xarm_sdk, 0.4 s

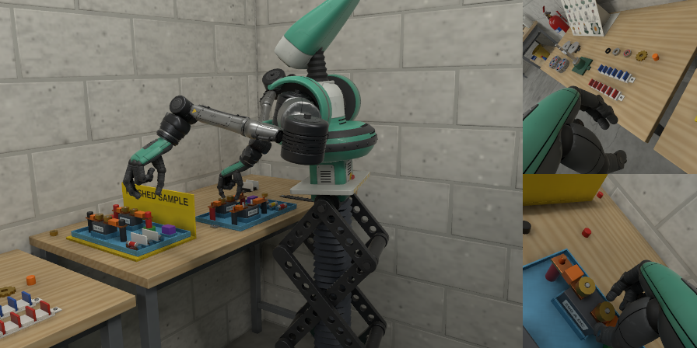R 363 -56 71, 5 1 -100, 99 11 5, 20, tips 15 23 124, 15 71 125, 6 44 74, -10 40 66, -22 39 60. L 312 499 223, 0 0 -100, -71 -71 0, 36, tips 15 -21 125, 23 -72 126, 7 -72 126, -10 -40 66, -22 -39 59. Base. Camera -405 1478 502, 38 -90 -20, -92 -38 -3
right.set_servo_cartesian([363.4, -56.3, 71.3, 177.0, 0.0, 96.2])
right.set_gripper_position(173)
right.move_thumb(15.2, 22.9, 124.1)
right.move_index(14.9, 71.2, 125.0)
right.move_middle(6.1, 43.5, 74.3)
right.move_ring(-10.0, 40.2, 66.1)
right.move_little(-21.6, 39.3, 60.0)
left.set_servo_cartesian([312.5, 499.0, 223.5, 179.8, 0.1, -45.1])
left.set_gripper_position(319)
left.move_thumb(14.8, -21.2, 124.6)
left.move_index(23.5, -72.0, 125.6)
left.move_middle(6.6, -72.4, 125.8)
left.move_ring(-9.9, -40.4, 65.8)
left.move_little(-21.6, -39.0, 59.4)
base.move(0.0, 0.0, 0.0)

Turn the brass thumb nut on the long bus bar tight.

right.set_servo_cartesian([361.5, -56.2, 71.1, 177.0, -0.1, 96.2])
right.set_gripper_position(109)
right.move_thumb(15.2, 27.9, 124.1)
right.move_index(14.9, 67.2, 125.0)
right.move_middle(6.0, 43.6, 75.0)
right.move_ring(-10.0, 39.5, 66.0)
right.move_little(-21.4, 39.3, 60.1)
left.set_servo_cartesian([312.4, 499.1, 223.4, 179.8, 0.1, -45.1])
left.set_gripper_position(318)
left.move_thumb(15.0, -20.9, 124.6)
left.move_index(23.4, -72.0, 125.6)
left.move_middle(6.6, -72.8, 125.8)
left.move_ring(-10.0, -40.1, 65.2)
left.move_little(-21.6, -39.1, 59.6)
base.move(0.0, 0.1, 0.0)
